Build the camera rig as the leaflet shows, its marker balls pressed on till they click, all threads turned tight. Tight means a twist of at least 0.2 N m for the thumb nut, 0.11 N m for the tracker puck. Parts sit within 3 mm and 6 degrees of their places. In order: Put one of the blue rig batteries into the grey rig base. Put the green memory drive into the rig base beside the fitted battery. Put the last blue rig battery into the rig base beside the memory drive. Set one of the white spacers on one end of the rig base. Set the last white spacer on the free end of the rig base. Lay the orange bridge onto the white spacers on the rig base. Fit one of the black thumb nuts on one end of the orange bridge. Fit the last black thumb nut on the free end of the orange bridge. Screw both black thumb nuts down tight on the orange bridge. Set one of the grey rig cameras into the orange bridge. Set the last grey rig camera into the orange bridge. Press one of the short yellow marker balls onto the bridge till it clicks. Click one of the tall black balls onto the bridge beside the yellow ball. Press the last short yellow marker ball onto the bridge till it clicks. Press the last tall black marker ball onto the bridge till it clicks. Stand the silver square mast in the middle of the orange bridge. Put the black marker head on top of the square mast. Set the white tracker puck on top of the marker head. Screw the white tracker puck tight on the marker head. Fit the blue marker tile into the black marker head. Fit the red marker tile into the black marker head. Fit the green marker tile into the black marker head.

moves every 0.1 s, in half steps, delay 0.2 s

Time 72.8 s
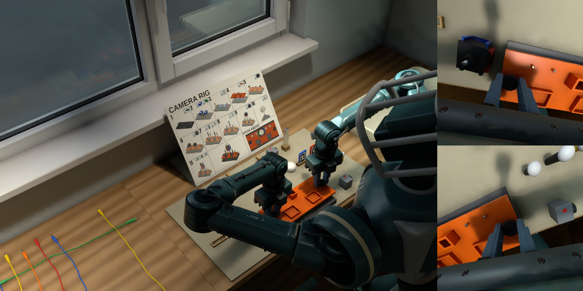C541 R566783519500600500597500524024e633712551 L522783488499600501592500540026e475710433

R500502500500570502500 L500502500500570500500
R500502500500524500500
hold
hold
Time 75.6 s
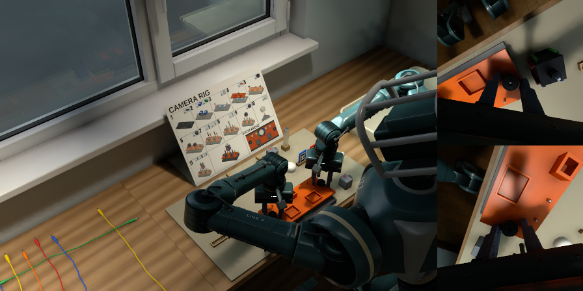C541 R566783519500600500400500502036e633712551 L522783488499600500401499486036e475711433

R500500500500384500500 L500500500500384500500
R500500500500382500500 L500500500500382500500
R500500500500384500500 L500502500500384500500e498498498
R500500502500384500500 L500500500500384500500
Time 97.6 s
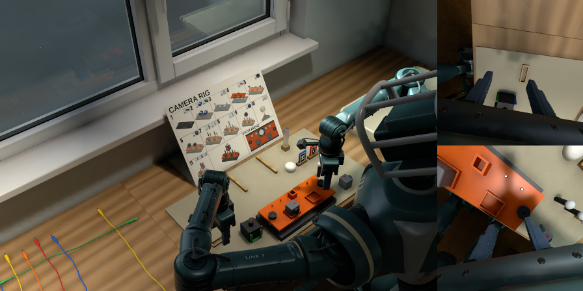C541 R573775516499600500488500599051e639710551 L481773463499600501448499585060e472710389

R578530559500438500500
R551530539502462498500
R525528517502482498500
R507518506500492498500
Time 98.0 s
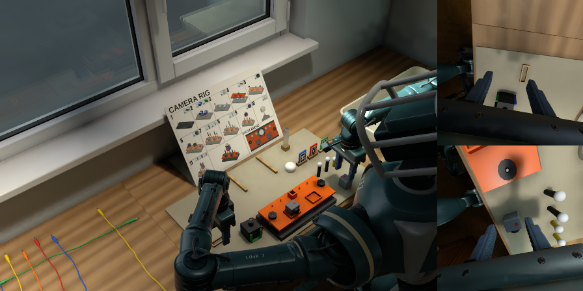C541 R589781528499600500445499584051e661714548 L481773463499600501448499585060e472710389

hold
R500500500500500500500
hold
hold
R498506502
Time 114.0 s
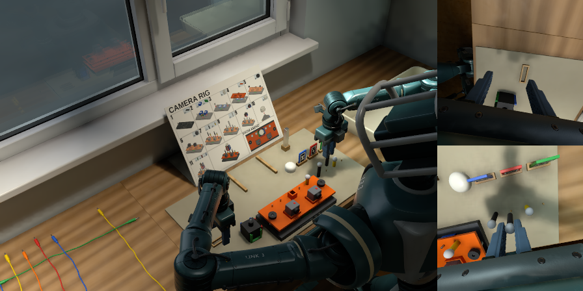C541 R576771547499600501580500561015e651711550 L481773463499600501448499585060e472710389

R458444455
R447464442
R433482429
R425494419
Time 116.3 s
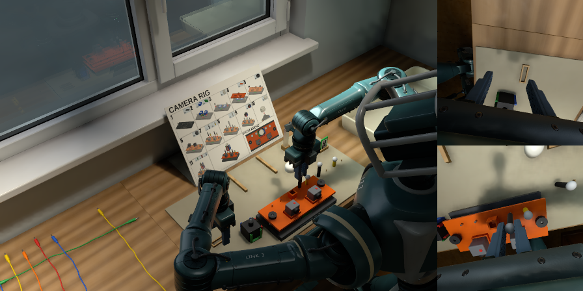C541 R548770516500600501580500561015e616706547 L481773463499600501448499585060e472709389

R500510500
R500508500
R500504500
hold
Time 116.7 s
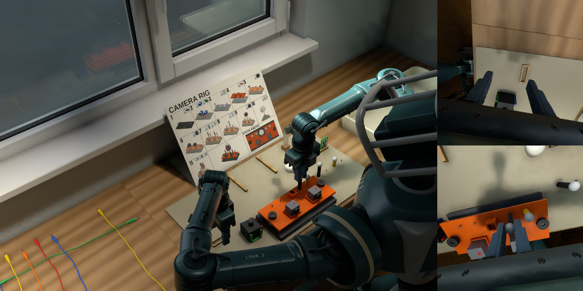C541 R548772516500600501580500561015e616707547 L481773463499600501448499585060e472709389

hold
R500512500
R500518500
R500524500
R500528500
hold
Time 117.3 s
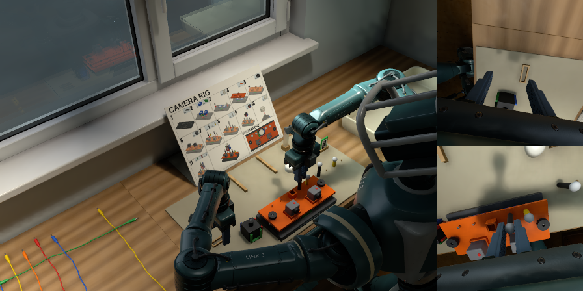C541 R548772516500600501580500561015e616707547 L482773463499600501448499585060e472709389

R502526500
R502514500
R502502500
R500498498
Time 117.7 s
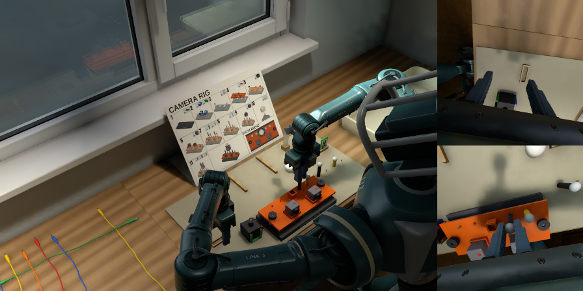C541 R548772516499600501580500561015e616707547 L481773463499600501448499585060e472709389

hold
R500498500
hold
R500498500498500500515
hold
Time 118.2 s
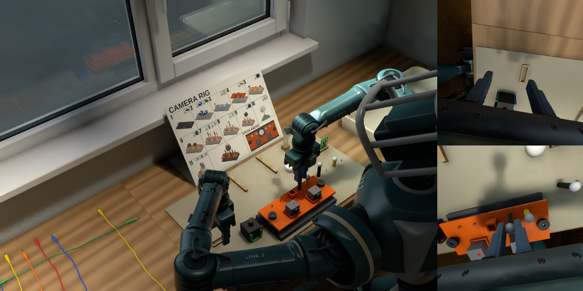C541 R548772516500600501580500561015e616707547 L481773463499600501448499585060e472709389

hold
hold
R500498500
R500482500
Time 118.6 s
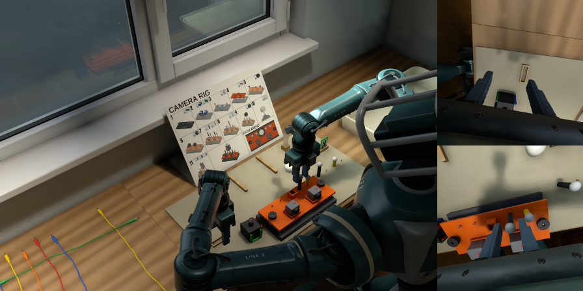C541 R548772516500600500580500561030e616708547 L481773463499600501448499585060e472709389

R502462500
R505450505
R514450513500498500500
R537474536500494500500
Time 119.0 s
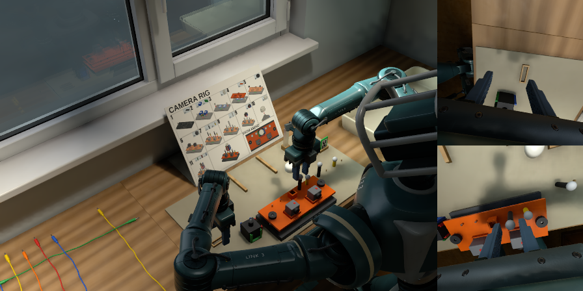C541 R549766516500600500579500561030e618704547 L481773463499600501448499585060e472709389

R561504562500488500500
R576530579500484500500
R582542586500482500500e600522510
R584548587500482498500
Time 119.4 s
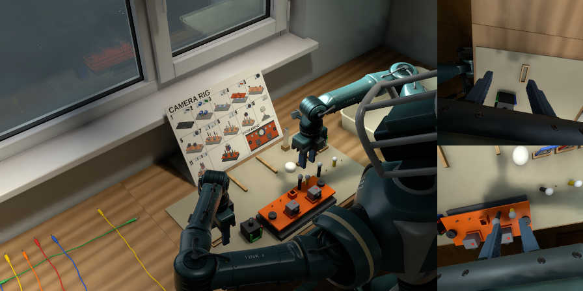C541 R558763526499600500575500566030e633706550 L481773463499600501448499585060e472709389

R584546587502480498500
R581548582500482500500
R573550572500486500500
R549546549500490500500
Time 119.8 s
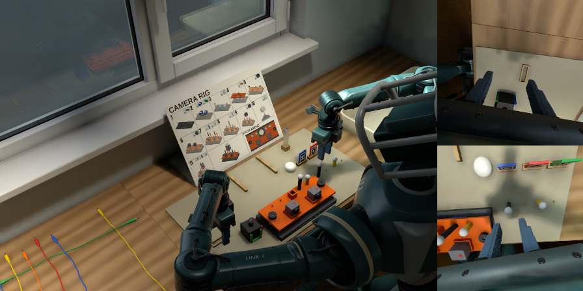C541 R578774547499600500564501576030e653711550 L481773463499600501448499585060e472710389

R523536525
R508520510
hold
R500500500
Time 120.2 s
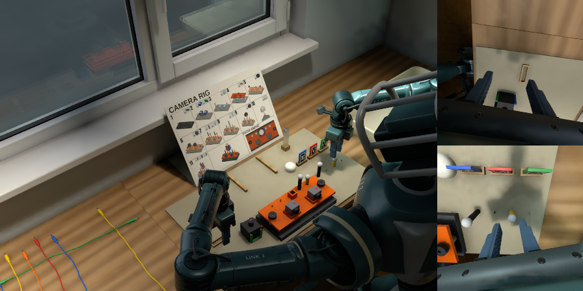C541 R585782554499600499561501579030e660715548 L481773463499600501448499585060e472710389

hold
R498502500
R498508500
R498518500
R500528500
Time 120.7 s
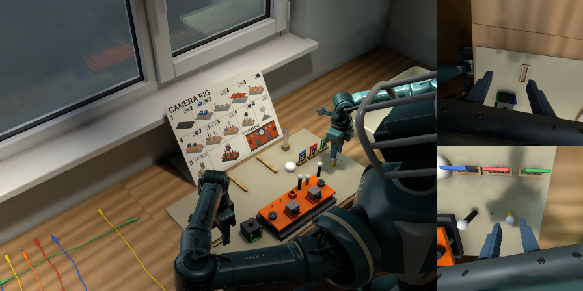C541 R585782554499600500561501579030e659715548 L481773463499600501448499585060e472710389

R500534500
R500530500e496504501
R500518500502500500476
R500506500
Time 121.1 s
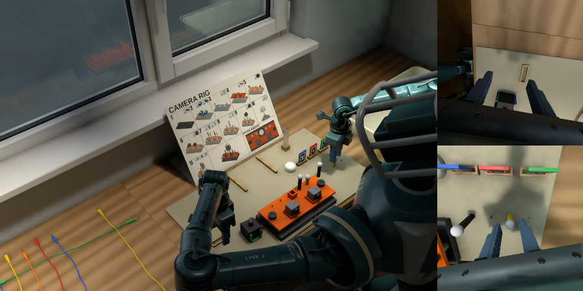C541 R585789554499600500561501579030e658717549 L481773463499600501448499585060e472710389

hold
hold
R500498500
R500482500
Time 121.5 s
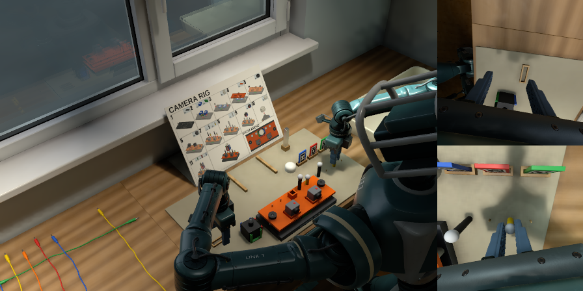C541 R585790554499600501561500579016e658717549 L481773463499600501448499585060e472710389

R498458500500498500500
R495426497500494500500
R492400490498490500500
R480396479498488500500
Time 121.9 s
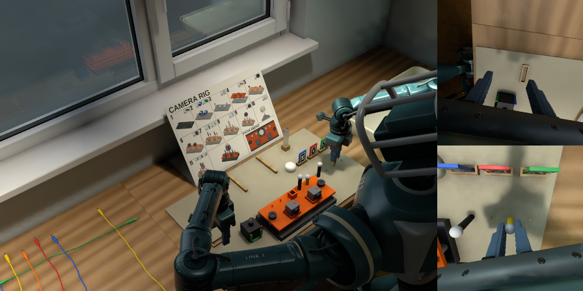C541 R584784554499600501560500580015e659714548 L481773463499600501448499585060e472710389

R468408469500486498500
R456432458500484498500e456464505
R445456448500484500500e444466505
R431480437500484500500
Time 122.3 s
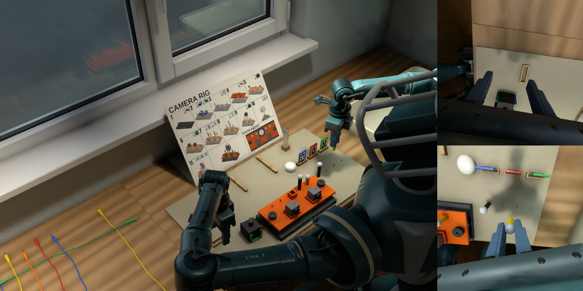C541 R579763549500600501552500585015e653706549 L481773463499600501448499585060e472710389

R418494424500480500500
R409500416500478500500
R406502411498476502500
R404502411498476502500
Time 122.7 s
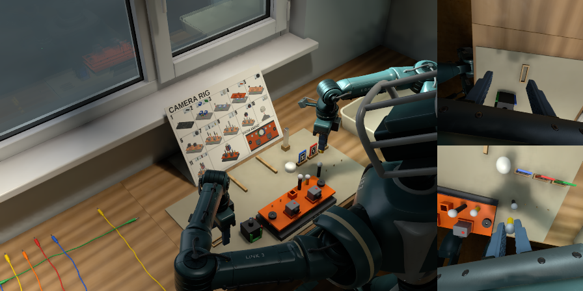C541 R564759534500600501540499592015e634703549 L481773463499600501448499585060e472710389

R406502413500478502500
R413510419500480500500
R423520427500484500500e412504463
R440542443500488502500e429512467
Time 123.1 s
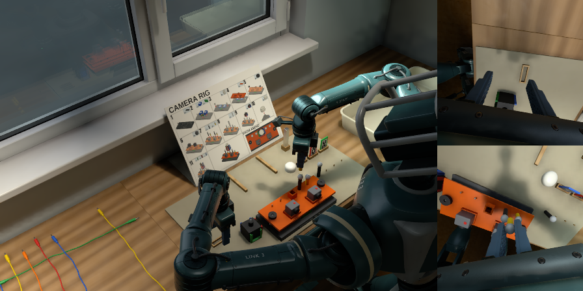C541 R541760513501600500521499598015e610703544 L481773463499600501448499585060e472709389

R459558461500490502500e452526478
R479560481500492502500
R493548494
R498526500
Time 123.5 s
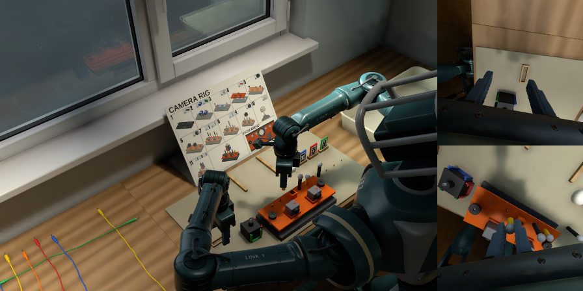C541 R532769503500600500514500599015e598707538 L481773463499600501448499585060e472710389

R500508500500500500500
hold
hold
R500502500
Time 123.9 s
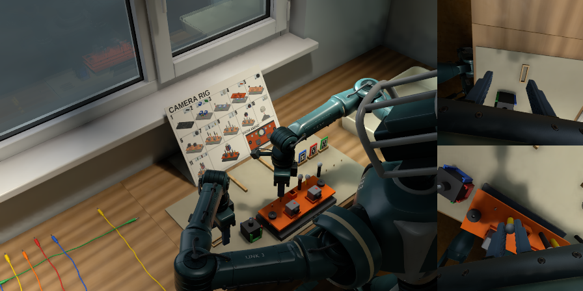C541 R532774503500600500513500599015e598709538 L481773463499600501448499585060e472710389

R500506500
R500510500
R500510502
R500510502
R500510500
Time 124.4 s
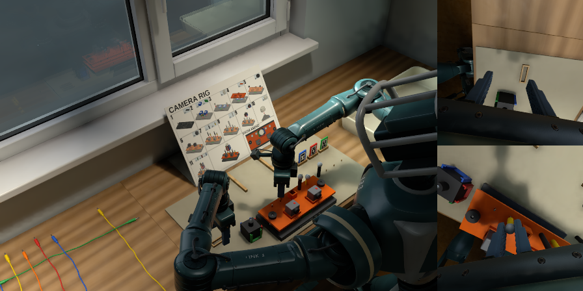C541 R532776503500600500513500599015e597710538 L481773463499600501448499585060e472710389

R500510500
R500510500
R500508500
hold
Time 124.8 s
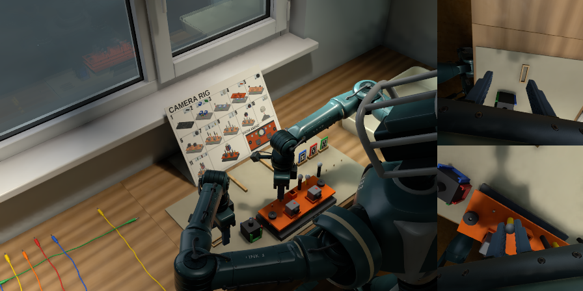C541 R531778503500600500513500599015e597711538 L481773463499600501448499585060e472710389

hold
R500512500
R500520500
R500524500
R502530500
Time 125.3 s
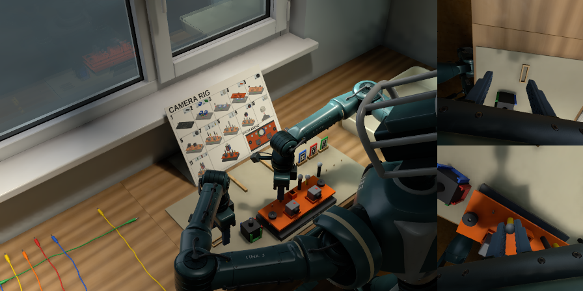C541 R531778503499600500513500599015e597711538 L482773463499600501448499585060e472709389

R502530500
R502526500
R502514500498500498500
R502502500
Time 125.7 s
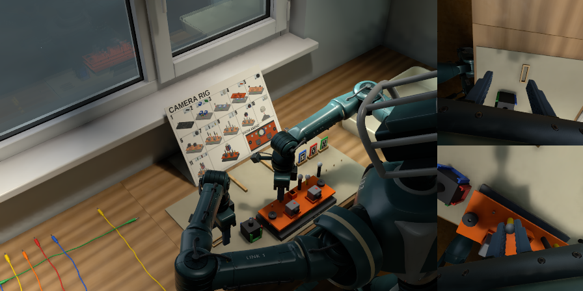C541 R531778503499600500513500599015e597712538 L482773463499600501448499585060e472709389

R502498500
hold
hold
hold
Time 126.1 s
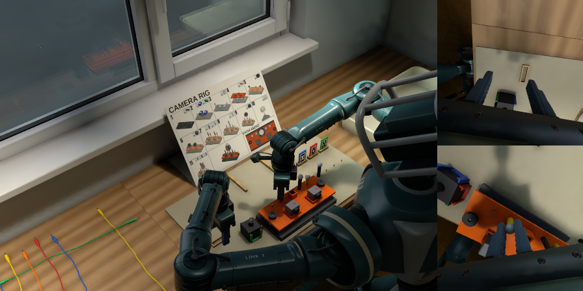C541 R531778503499600500513500599015e597712538 L481773463499600501448499585060e472710389

R500498500500500498514
hold
R500498500500500500500
hold
R500498500
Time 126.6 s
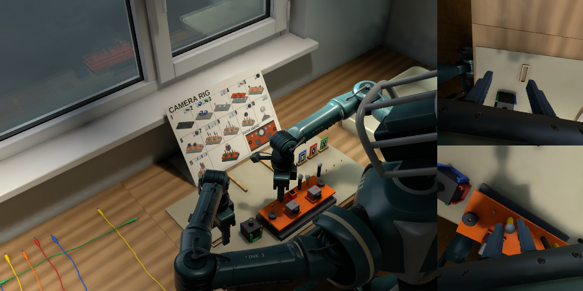C541 R531778503500600500513500599029e597712538 L481773463499600501448499585060e472709389

R500482500
R502464502
R510450510500498500500
R522446523500496500503
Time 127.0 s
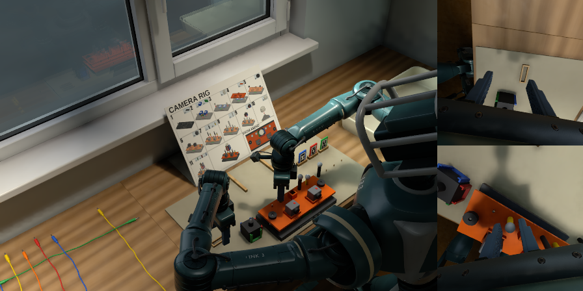C541 R531775503500600500513500599029e598710538 L481773463499600501448499585060e472710389

R549458549500492500500
R574478575500488500500
R588492590500484500500
R589498592500480500500
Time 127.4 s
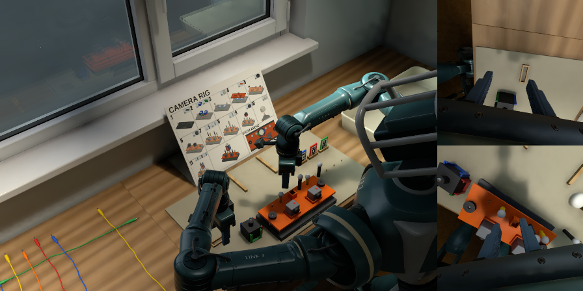C541 R539766511500600500509500600032e611705544 L481773463499600501448499585060e472710389

R591502592500480498500
R590510590502482498500
R576528577502486498500e588512508
R557544559500488498500
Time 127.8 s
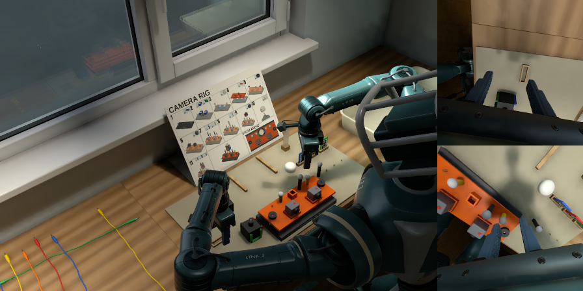C541 R559765531499600500495500600032e635708550 L481773463499600501448499585060e472710389

R533548536500492498500
R515544515500496500500
R504526503
hold
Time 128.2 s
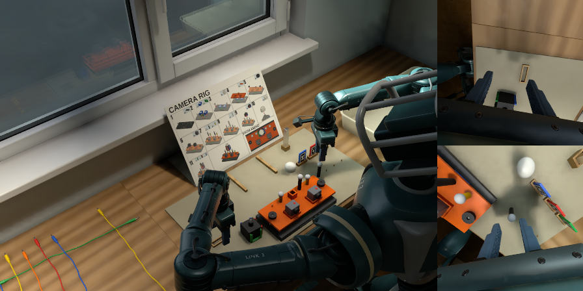C541 R569774542500600500487500599032e644712551 L481773463499600501448499585060e472709389

hold
hold
R498508500
R498518498
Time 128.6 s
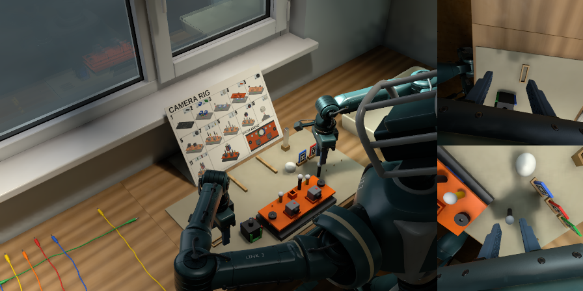C541 R569776542499600500487500599032e644712551 L481773463499600501448499585060e472709389

R500528498
R500534500
R500530500
R500518500500500500474
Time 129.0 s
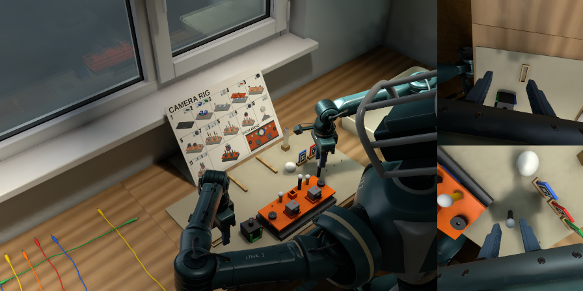C541 R569782542500600500487500599032e643715551 L481773463499600501448499585060e472709389

hold
R500502500
hold
hold
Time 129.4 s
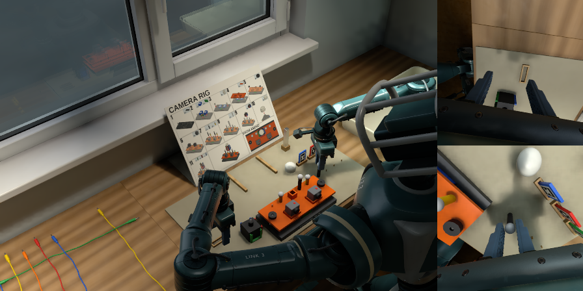C541 R569784542500600500487500599017e643716551 L481773463499600501448499585060e472709389

hold
R500498500
R500480500
R498456500500498500500
R493422494500494500500
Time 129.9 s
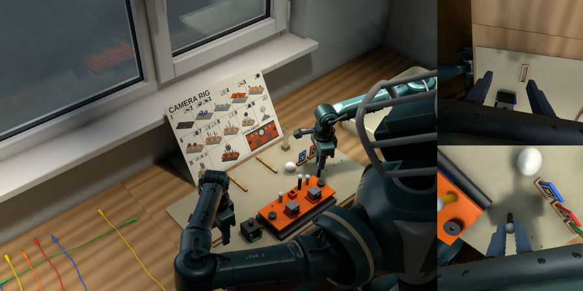C541 R569782542500600500487500599016e643715551 L481773463499600501448499585060e472709389

R490398490500488500500e491452496
R478394479500484500500e479446494
R466408466500482500500
R454434456498480498500
